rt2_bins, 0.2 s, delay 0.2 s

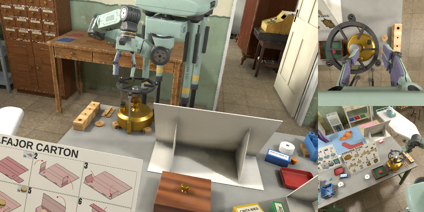R 606 -24 1043, 33 7 -94, 19 -98 -1, 62. Base. Camera 1593 509 1485, -83 -30 -47, -38 92 7

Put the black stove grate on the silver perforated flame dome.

0 110 126 144 130 110 121 43 128 128 128
